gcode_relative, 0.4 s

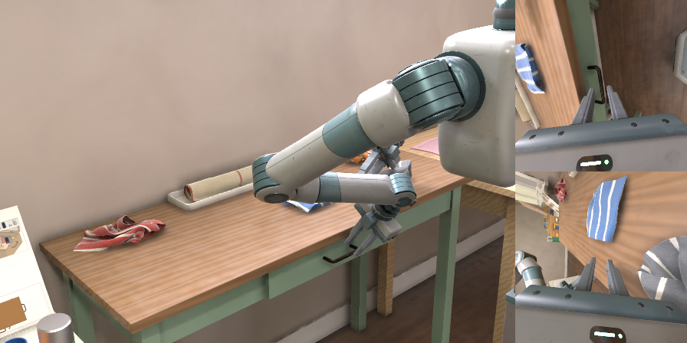R 585 -169 923, 0 82 -57, 0 -57 -82, 26. L 444 12 822, 57 0 -82, -82 1 -57, 29. Base. Camera -589 1182 1622, 73 -59 -34, -64 -77 -4

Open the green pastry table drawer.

T2 G91 G1 X11.9 Y0.8 Z-19.5
